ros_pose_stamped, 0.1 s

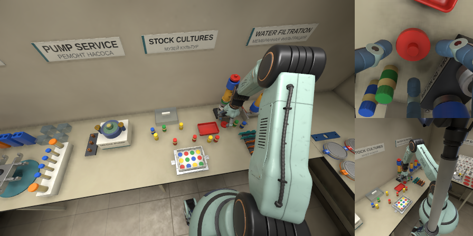R 481 -195 51, 0 0 -100, 99 -17 0, 56, tips 0 -36 147, 31 18 147, -31 18 147. Base. Head -9 54. Camera 42 199 769, 57 -9 -81, -15 -99 0
pose: {position: {x: 0.4806, y: -0.1953, z: 0.0511}, orientation: {x: 0.765, y: 0.644, z: -0.001, w: 0.001}}
gripper: {position: 0.0565}
thumb: {thumb_x: 0.0000, thumb_y: -0.0364, thumb_z: 0.1467}
index: {index_x: 0.0315, index_y: 0.0180, index_z: 0.1467}
middle: {middle_x: -0.0312, middle_y: 0.0180, middle_z: 0.1466}
base: {forward: 0.0000, left: 0.0000, turn_left: 0.000}
head: {pan: -0.150, tilt: 0.950}

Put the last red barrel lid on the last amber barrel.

pose: {position: {x: 0.4813, y: -0.1948, z: 0.0436}, orientation: {x: 0.766, y: 0.643, z: 0.001, w: 0.002}}
gripper: {position: 0.0572}
thumb: {thumb_x: 0.0000, thumb_y: -0.0368, thumb_z: 0.1470}
index: {index_x: 0.0311, index_y: 0.0184, index_z: 0.1468}
middle: {middle_x: -0.0320, middle_y: 0.0186, middle_z: 0.1468}
base: {forward: 0.0000, left: -0.0001, turn_left: 0.000}
